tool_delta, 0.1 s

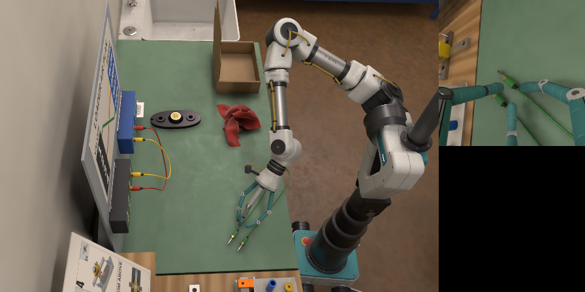R 175 1275 612, -44 68 -58, 41 73 55, 28, tips 0 -20 200, 17 10 199, -17 10 200. Camera 1314, 6 81 59, 100 -7 0

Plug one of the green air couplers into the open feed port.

R500491521500499500493t500502500i498499500m502499500
